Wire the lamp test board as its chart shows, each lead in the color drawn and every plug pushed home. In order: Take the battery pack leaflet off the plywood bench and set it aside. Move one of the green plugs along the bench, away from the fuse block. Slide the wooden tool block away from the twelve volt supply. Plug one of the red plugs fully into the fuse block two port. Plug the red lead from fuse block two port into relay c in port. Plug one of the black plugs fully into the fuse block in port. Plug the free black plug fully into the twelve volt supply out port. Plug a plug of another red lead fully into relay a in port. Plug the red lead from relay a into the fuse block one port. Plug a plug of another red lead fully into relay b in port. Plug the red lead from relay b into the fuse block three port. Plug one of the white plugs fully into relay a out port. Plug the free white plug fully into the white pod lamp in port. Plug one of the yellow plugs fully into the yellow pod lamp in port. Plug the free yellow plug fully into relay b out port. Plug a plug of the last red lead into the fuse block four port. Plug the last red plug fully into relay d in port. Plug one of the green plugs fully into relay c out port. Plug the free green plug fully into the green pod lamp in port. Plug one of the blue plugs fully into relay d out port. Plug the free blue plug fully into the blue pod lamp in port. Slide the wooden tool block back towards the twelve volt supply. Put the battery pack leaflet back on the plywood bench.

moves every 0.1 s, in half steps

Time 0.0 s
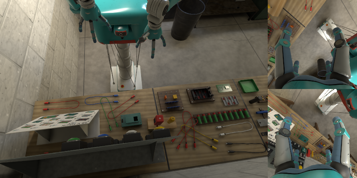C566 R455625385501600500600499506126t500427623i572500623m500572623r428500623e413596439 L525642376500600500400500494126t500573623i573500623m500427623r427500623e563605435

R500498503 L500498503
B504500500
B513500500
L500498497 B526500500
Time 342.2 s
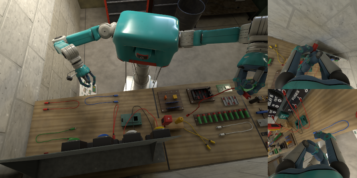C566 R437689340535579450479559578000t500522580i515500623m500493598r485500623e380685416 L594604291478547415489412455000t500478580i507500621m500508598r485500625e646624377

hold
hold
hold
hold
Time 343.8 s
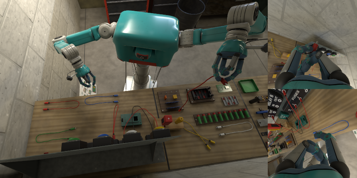C566 R437689340535579450479559578000t500522580i515500623m500493598r485500623e380685416 L577604305476548415488412454000t500478580i507500621m500508598r485500625e642619378

L424496535501498499500
L418498535
L413500529503498500500e445462491
L410504521503496500500
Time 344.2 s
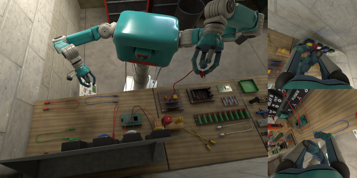C566 R437689340535579450479559578000t500522580i515500623m500492598r485500623e380685416 L559604311478549416488413453000t500478580i507500621m500508597r485500625e632612376

L410516515504494499500
L414526511507494499500
L425534505507496499500
L436538505507496499500
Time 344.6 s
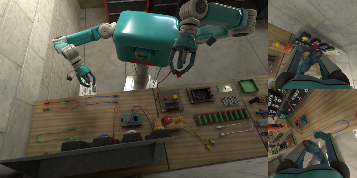C566 R437689340535579450479559578000t500522580i515500623m500493598r485500623e380685416 L541609313482553417489415449000t500478580i507500621m500508598r485500625e617606372

L442540505506496500500
L445538505506496500500e450488491
L448544505507496499500
L452548506510494498500
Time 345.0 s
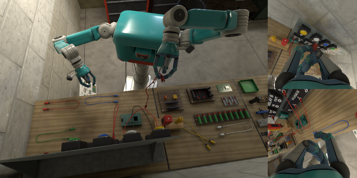C566 R437689340535579450479559578000t500522580i515500623m500493598r485500623e380684416 L529619314485557419490418444000t500478580i507500621m500508598r485500625e607604369

L462552505510496498500
L473548502508496500500
L484542502506498500500
L489536503506498500500
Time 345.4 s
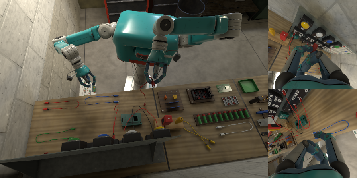C566 R437689340535579450479559578000t500522580i515500623m500492598r485500623e380685416 L523630314488562422491421439000t500478580i507500621m500508598r485500625e600605366

L492532503506498500500
L494532503504500499500
L494528503504500499500
L497522503504498499500
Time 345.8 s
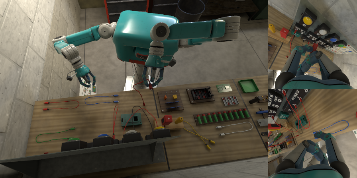C566 R437689340535579450479559578000t500522580i515500623m500493598r485500623e380685416 L521636315489564424491423437000t500478580i507500621m500508598r485500625e599606364

L497512503
L499504501
L499500501
hold
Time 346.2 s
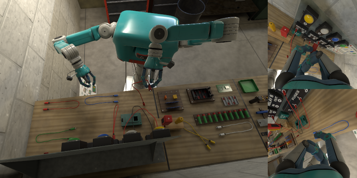C566 R437689340535579450479559578000t500522580i515500623m500492598r485500623e380685416 L521639315490565425491424435000t500478580i507500621m500508597r485500625e598607363

hold
hold
hold
hold
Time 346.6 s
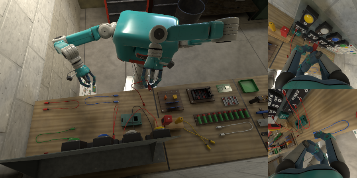C566 R437689340535579450479559578000t500522580i515500623m500493598r485500623e380685416 L521639315490565425491424435000t500478580i507500621m500508598r485500625e598607363

hold
L483514506503500503500
L462532510506498506500
L442548513507498507500e448506491
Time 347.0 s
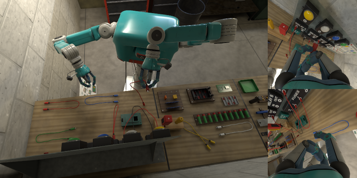C566 R437689340535579450479559578000t500522580i515500623m500493598r485500623e380685416 L517643316489567426493426434000t500478580i507500621m500508598r485500625e594608362

L431558514507498507500
L434568511507498510500
L443576501507496510500
L459584485507496510500
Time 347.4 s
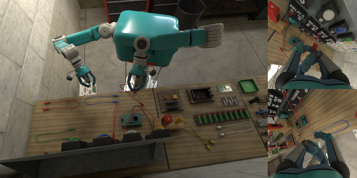C566 R437689341535579450479559578000t500522580i515500623m500492598r485500623e380685416 L504655317487569429498428430000t500478580i507500621m500508598r485500625e582612358

L473588473509498508500
L490588465509498508500
L501586459507498510500e498542465
L504586456506498508500
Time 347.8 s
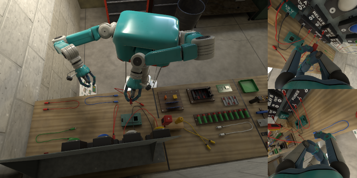C566 R437689340535579450479559578000t500522580i515500623m500493598r485500623e380684416 L499677309483573434505433426000t500478580i507500621m500508598r485500625e578621350

L505584455506498508500
L508582449506498508500
L513576443504498507500
L519566438504498504500
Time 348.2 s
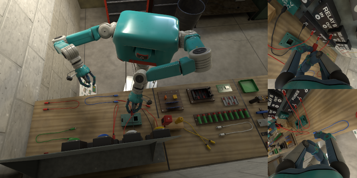C566 R437689340535579450479559578000t500522580i515500623m500493598r485500623e380685416 L501694300481574436510437423000t500478580i507500621m500508598r485500625e579632343

L523554433504498504500
L523538430e510538481
L520524433500500503500e507530487
L512510450
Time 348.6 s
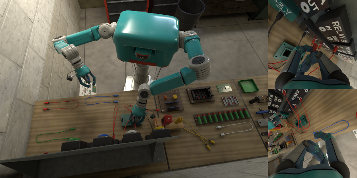C566 R437689340535579450479559578000t500522580i515500623m500493598r485500623e380685416 L505705283479576438512439422000t500478580i507500621m500508598r485500625e581641338

L507500467
L503496483
L500496494
L500496500
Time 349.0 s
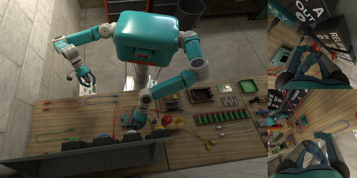C566 R437689340535579450479559578000t500522580i515500623m500493598r485500623e380685416 L506706278479575438513439422000t500478580i507500621m500508598r485500625e581643337

hold
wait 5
Lr517500492
Lr518500491
Lr518500490
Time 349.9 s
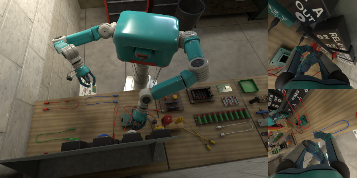C566 R437689340535579450479559578000t500522580i515500623m500493598r485500623e380685416 L506706278479575438513439422000t500478580i507500621m500508598r485500625e581643337

hold
hold
hold
hold
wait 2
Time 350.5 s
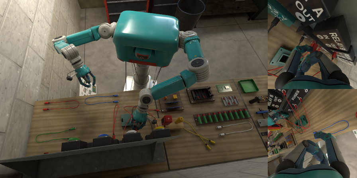C566 R437689340535579450479559578000t500522580i515500623m500493598r485500623e380685416 L506706278479575438513439422000t500478580i507500621m500508598r486500624e581643337

hold
L500498497
L501496493500502500500
L500496492
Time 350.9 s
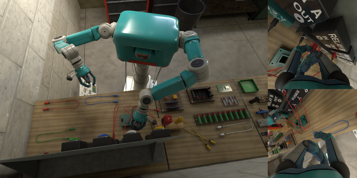C566 R437689340535579450479559578000t500522580i515500623m500493598r485500623e380685416 L506706277478575438512439422000t500478580i507500621m500508598r486500624e581644337

L501496490503502500500
L500498492
L503498491
L501498493500502500500
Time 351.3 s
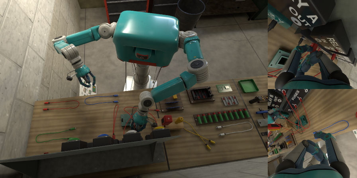C566 R437689340535579450479559578000t500522580i515500623m500492598r485500623e380685416 L506706275478576439511440421000t500478580i507500621m500508598r486500624e581645337

L503496491
hold
hold
hold
L501496499
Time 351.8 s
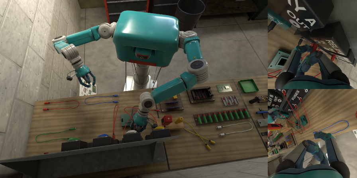C566 R437689340535579450479559578000t500522580i515500623m500493598r485500623e380685416 L507706274478576439510440421000t500478580i507500621m500508598r486500624e581646337

L503496497
hold
hold
L500498497
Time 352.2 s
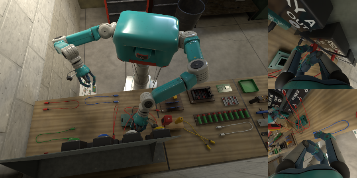C566 R437689340535579450479559578000t500522580i515500623m500492598r485500623e380685416 L507705273477576440510440421000t500478580i507500621m500508597r486500624e581646337

L501498496500500503500
L503500494499500507500
L506500494497498517500
L507500493495498526500
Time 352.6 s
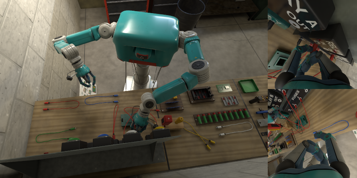C566 R437689341535579450479559578000t500522580i515500623m500493598r485500623e380685416 L507706273473574439514440421000t500478580i507500620m500508598r486500624e584646336

L507502493495500531500
L507502493495500531500
L504498493500500508500e508498500
L503496491503498480500
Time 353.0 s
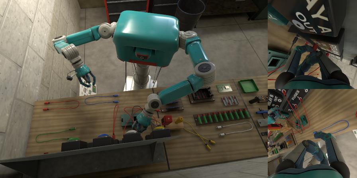C566 R437689341535579450479559578000t500522580i515500623m500493598r485500623e380685416 L507706273460567437524442423000t500478580i506500620m500508598r485500624e590648335

L499492493504498465500
L499496493504498465500
L501496493503500477500
hold
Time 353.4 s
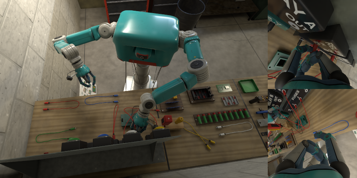C566 R437689341535579450479559578000t500522580i515500623m500492598r485500623e380684416 L507706272477576440511440421000t500478580i507500620m500508598r485500624e581645337

hold
hold
L506498494497498514500
L508500494496498530500
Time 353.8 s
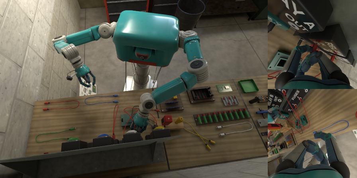C566 R437689341536579450479559578000t500522580i515500623m500493598r485500623e380684416 L507706272475575439512440421000t500478580i507500620m500508598r485500624e582645336

L511502494495498537500
L508502494495500534500
L506500494499500507500e508500500
L501496493503498480500e468482507
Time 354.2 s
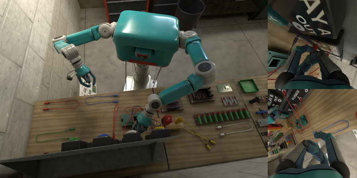C566 R437689341535579450479559578000t500522580i515500623m500492598r485500623e380685416 L508706272461568438523442422000t500478580i506500620m500508597r485500624e590647335

L499492493502498466500
L499494493504498465500
L501496493503498477500
hold
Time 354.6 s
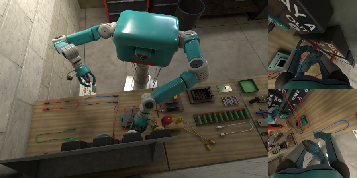C566 R437689341535579450479559578000t500522580i515500623m500493598r485500623e380684416 L507706272477576439511440421000t500478580i506500620m500508598r485500624e581644337

L503498494500500497500
hold
hold
Li502500499m500508494r502500497
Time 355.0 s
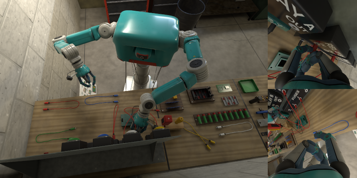C566 R437689341535579450479559578000t500522580i515500623m500493598r485500623e380684416 L507706272478577440510440421000t500478580i506500620m500508598r485500624e580644337

Li509500500m500509489r493500499
Lr491500499
Li509500499r491500498
Li508500502r499500500
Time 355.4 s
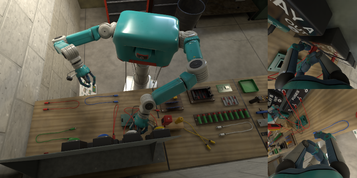C566 R437689340535579450479559578000t500522580i515500623m500493598r485500623e380685416 L508706271478576439510440421000t500478580i515500619m500508598r477500622e580645337

Li504500503r504500500
Li501500504r506500501
hold
hold
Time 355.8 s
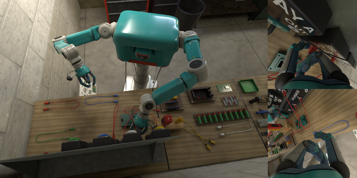C566 R437689340535579450479559578000t500522580i515500623m500493598r485500623e380685416 L508706271478576439510440421000t500478580i518500623m500508598r482500623e580645337

hold
hold
L499496504500494500500
L497498509501490501500
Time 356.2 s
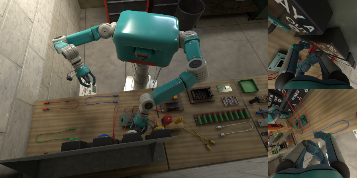C566 R437689340535579450479559578000t500522580i515500623m500492598r485500623e380685416 L507706271479576439512440421000t500478580i517500623m500508597r483500623e580645337

L494498511501488501500
L494498511500486500500
L493498510500486500500
L493496510501488501500
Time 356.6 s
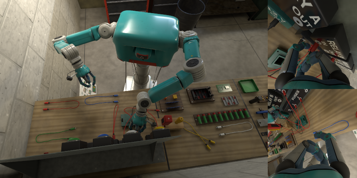C566 R437689340535579450479559578000t500522580i515500623m500493598r485500623e380685416 L506706273485577438521441422000t500478580i517500623m500508598r483500623e576644338

L496496510501488501500
L497498509500490500500
L497498506
hold
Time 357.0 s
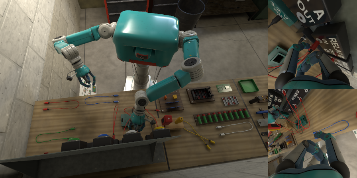C566 R437689340535579450479559578000t500522580i515500623m500493598r485500623e380685416 L505706275488577437525441423000t500478580i517500623m500508598r483500623e574644339

hold
hold
Li487500496r514500496
Li481500490r519500490
Li482500489r518500489
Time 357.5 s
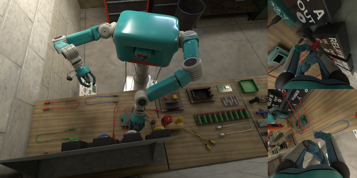C566 R437689340535579450479559578000t500522580i515500623m500493598r485500623e380685416 L505706275488577437525441423000t500478580i510500621m500508598r491500620e574644339

Li482500488r518500488
Li483500488r517500488
hold
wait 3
L501496496501498499500
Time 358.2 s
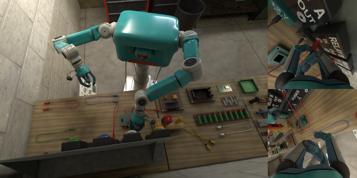C566 R437689340535579450479559578000t500522580i515500623m500492598r485500623e380685416 L505706275488577438525441423000t500478580i509500620m500508597r491500620e574644339

L503496491
L504498487499498507500
L505498486497500517500
L510498484496500524500
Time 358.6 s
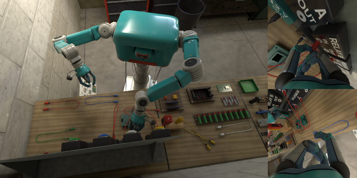C566 R437689341535579450479559578000t500522580i515500623m500493598r485500623e380685416 L505706275486577438527443423000t500478580i509500620m500508598r491500620e576645338

L510498484496498527500
L510498484495498528500e535498495
L508500486496498527500e535502495
L508498486
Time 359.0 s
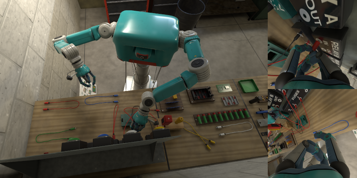C566 R437689341535579450479559578000t500522580i515500623m500493598r485500623e380684416 L505706274470571436539448424000t500478580i509500620m500508598r491500620e583644337

L507498487497500506500
L507498487
L507498487499498501500
hold
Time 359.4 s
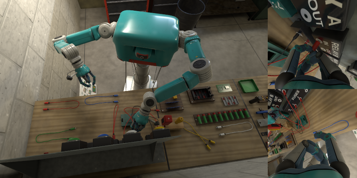C566 R437689341535579450479559578000t500522580i515500623m500492598r485500623e380684416 L505706274468570436540448424000t500478580i509500620m500508598r491500620e584645336

L505498486499498499500
L508498483500498494500
L508498480501498487500
L507498482501498482500
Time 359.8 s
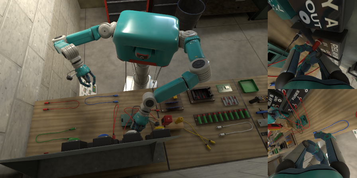C566 R437689341535579450479559578000t500522580i515500623m500493598r485500623e380684416 L506706273471571436538447424000t500478580i509500620m500508598r491500620e583645337

L507498482501498479500
L505498480501498476500
L507500479501498476500
L507500479501498479500
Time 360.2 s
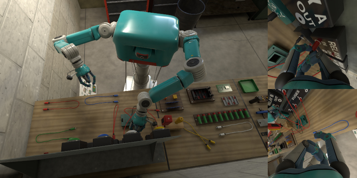C566 R437689341535579450479559578000t500522580i515500623m500493598r485500623e380684416 L505706273481576438530444423000t500478580i510500620m500508598r492500619e576644338

L508500477501498484500
L510500479499498496500
L510500481499498504500
L507500487499498504500
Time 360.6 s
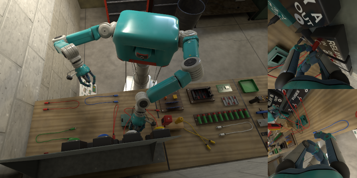C566 R437689341535579450479559578000t500522580i515500623m500493598r485500623e380684416 L505706273486578439526443422000t500478580i510500620m500508598r492500619e574645338

L504500496
L503500497497498500500
hold
hold
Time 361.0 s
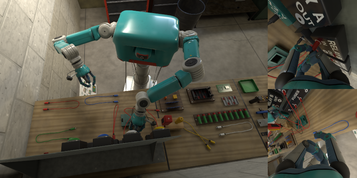C566 R437689341535579450479559578000t500522580i515500623m500493598r485500623e380684416 L505706273486577438527442423000t500478580i510500620m500508598r492500619e575644338

Li497500496m500508494r502500497
Li509500499m500509489r491500499
Lm500509489
Li509500499r491500499
Li507500500r491500500
